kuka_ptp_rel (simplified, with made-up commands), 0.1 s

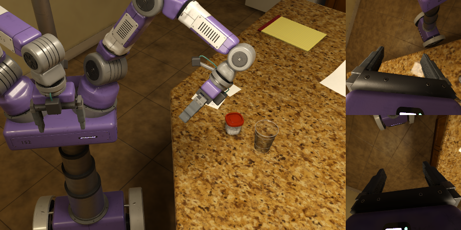R joints -49 26 -5 87 -12 81 47, 357 69 389, 0 0 -100, 0 100 0, 94. L joints 38 8 -16 92 16 92 -2, 279 422 323, 7 -60 -79, -79 45 -41, 94. Torso joints 358. Camera 1093 257 1111, -71 10 -70, 12 99 2

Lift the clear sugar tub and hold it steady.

L: PTP_REL {A1 3.52, A2 3.22, A3 -2.00, A4 -0.84, A5 4.78, A6 0.53, A7 0.56}
